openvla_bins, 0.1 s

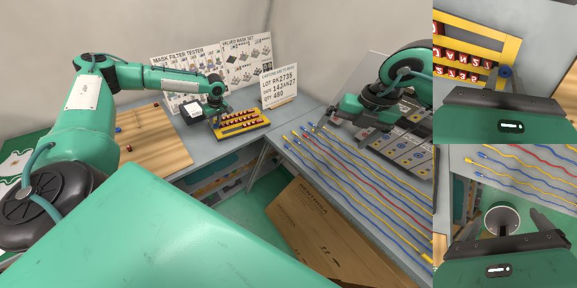R 373 -22 439, 0 63 78, 87 38 -31, 110. L -6 -100 729, 0 63 78, -87 38 -31, 30. Base. Head 29 51. Camera 560, 0 -63 -78

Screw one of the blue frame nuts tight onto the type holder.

128 128 128 128 128 128 255 128 128 128 128 156 164 2 128 128 128 128 128
